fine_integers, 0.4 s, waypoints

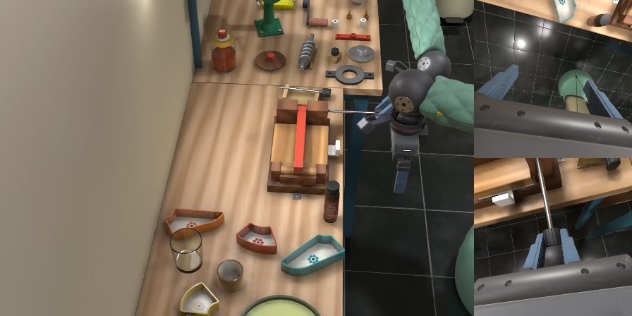R 642 46 94, 59 0 -81, 0 -100 0, 25. L 650 511 356, 0 0 -100, 0 -100 0, 110. Base. Camera 841 1535 1420, 10 -69 -72, -99 -11 -4
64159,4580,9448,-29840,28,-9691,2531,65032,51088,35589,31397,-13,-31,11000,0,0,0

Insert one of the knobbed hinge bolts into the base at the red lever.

71470,4599,9465,-29832,30,-9713,1560,65054,51126,35558,31382,-13,-36,11000,-5,-8,0
